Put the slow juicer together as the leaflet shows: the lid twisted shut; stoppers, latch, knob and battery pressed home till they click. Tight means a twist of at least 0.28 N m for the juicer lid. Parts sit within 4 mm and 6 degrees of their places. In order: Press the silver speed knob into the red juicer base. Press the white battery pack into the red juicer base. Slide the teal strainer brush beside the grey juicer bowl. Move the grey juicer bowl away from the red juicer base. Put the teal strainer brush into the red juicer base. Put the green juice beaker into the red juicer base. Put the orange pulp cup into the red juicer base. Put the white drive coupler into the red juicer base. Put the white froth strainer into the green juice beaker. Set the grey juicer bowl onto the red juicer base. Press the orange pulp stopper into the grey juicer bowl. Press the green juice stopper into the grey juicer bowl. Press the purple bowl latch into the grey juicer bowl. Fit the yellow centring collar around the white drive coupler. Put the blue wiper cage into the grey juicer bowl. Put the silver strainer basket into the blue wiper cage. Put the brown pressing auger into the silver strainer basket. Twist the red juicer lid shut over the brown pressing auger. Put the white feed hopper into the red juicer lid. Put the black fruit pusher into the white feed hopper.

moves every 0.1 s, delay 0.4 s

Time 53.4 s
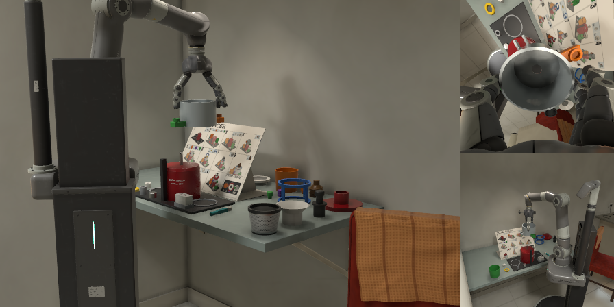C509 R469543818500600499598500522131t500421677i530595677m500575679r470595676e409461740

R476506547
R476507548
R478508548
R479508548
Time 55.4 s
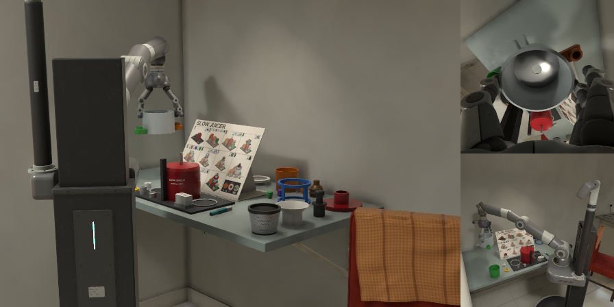C509 R421565909500600499598500521131t500421677i530595677m500575679r470595676e410514813

R500551499
R501546499
R501535499
R501522500
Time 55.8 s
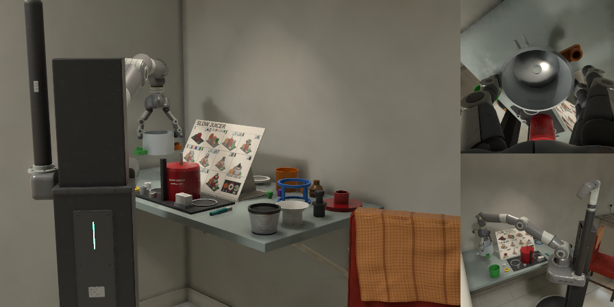C509 R420589911500600499598500522131t500421677i530595677m500575679r470595676e411516813

R500510500
hold
hold
hold
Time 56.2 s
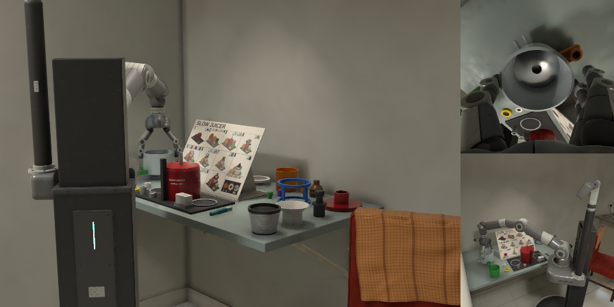C509 R420609911500600499598500522131t500421677i530595677m500575679r470595676e412520815

hold
R501503499
R501506498
hold
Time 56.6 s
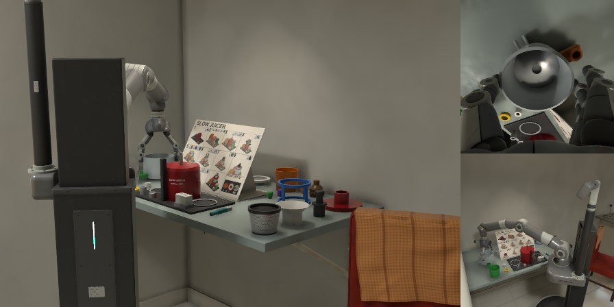C509 R420612911500600500598500522131t500421677i530595677m500575679r470595676e413520815

R500499500
R500500500
R500503500
R500503500
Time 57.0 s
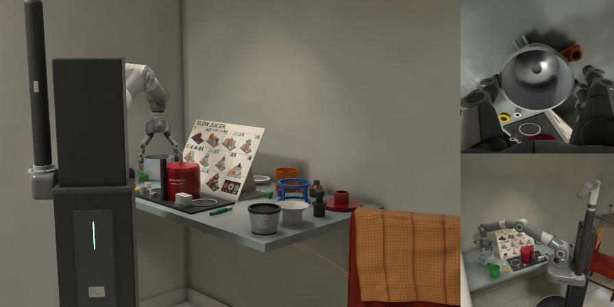C509 R420614910500600499598500522131t500421677i530595677m500575679r470595676e413520815

hold
hold
R500501500t500513502m500477502
Rt500501500m500500501
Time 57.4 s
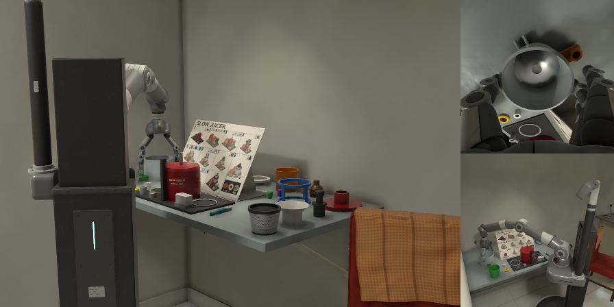C509 R420615910500600500598500521131t500421677i530595677m500575679r470595676e413521815

Rt500499500m500501500
Rt500498500m500502500
Rt500497501m500502500
hold
Ri500502499m500502501r500502499
Rt500499500i500516491m500503500r500515492
Rt500499499i500517491m500503499r500520489
Rt500498499i500516490r500520488
Ri500515489m500502499r500515489
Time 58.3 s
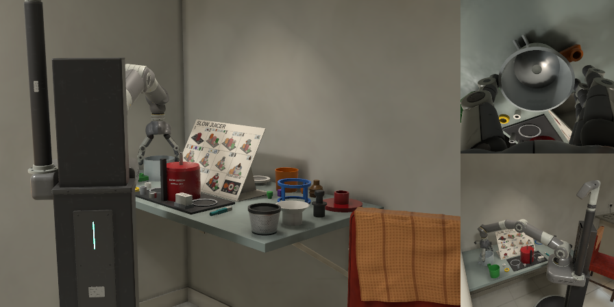C509 R420615910500600500598500521140t500416677i530595677m500579679r470595676e413521815

Ri500512491r500510492
Ri500510492r500507494
R500496500
R500491500r500502498
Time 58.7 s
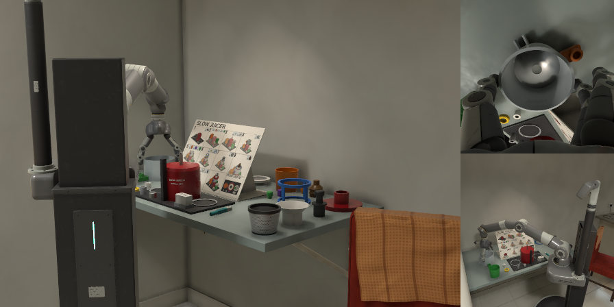C509 R420615910500600500598500521144t500415677i530611668m500582678r470613666e413521815

R500484500
R500478499
R500473499
R500470500
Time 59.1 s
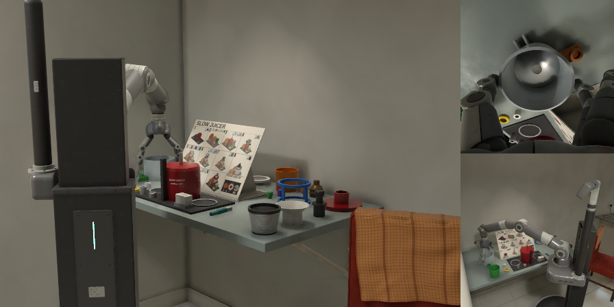C509 R420615910500600500598500521146t500414676i530624658m500583678r470624658e413521815

R500468500
R500467500
R500466500
R500467500
